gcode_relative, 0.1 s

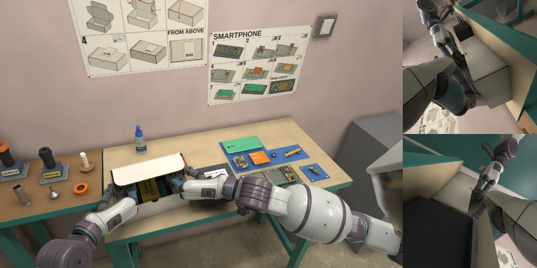R 701 89 109, 96 25 -11, -24 97 10, 1, tips 22 41 152, 29 57 153, 6 68 150. L 687 280 107, 99 1 -14, -1 100 -2, 0, tips 21 -41 152, 28 -57 153, 6 -59 151. Base. Camera 123 215 712, 75 -25 -61, -31 -95 2

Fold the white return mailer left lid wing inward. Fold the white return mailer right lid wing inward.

T1 G91 G1 X-0.9 Y-0.1 Z-0.2 A0.0 B0.0 C0.0 S0.0
T1 M100 (thumb) -2.5 -11.5 4.0
T1 M100 (index) 0.5 10.5 5.5
